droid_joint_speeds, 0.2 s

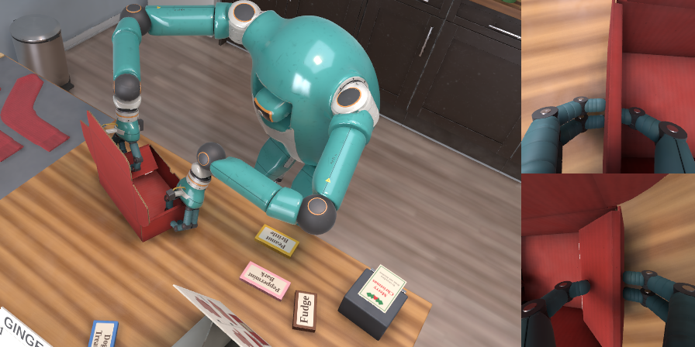R joints 96 61 -68 102 82 -71 153, 557 -126 48, 19 21 -96, 1 -98 -21, 39, tips 0 -31 131, 12 25 130, -12 25 130. L joints 86 52 -63 112 -130 83 -13, 549 100 14, 44 -5 -90, -3 -100 4, 4, tips 0 12 128, 12 -10 129, -12 -10 129. Torso joints 392. Base. Camera 1001 817 1128, -50 -48 -72, -77 63 12

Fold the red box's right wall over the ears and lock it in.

[-0.18, 0.27, 0.00, 0.42, -0.37, 0.55, 0.05, 0.71, 0.000, 0.004, -0.005, 0.000, 0.000, 0.000, 0.000, 0.000, 0.000, 0.00, 0.00, 0.00, 0.00, 0.00, 0.00, 0.00, 1.00, 0.000, 0.000, 0.000, 0.000, 0.000, 0.000, 0.000, 0.000, 0.000, 0.001, 0.000, 0.000, 0.00]
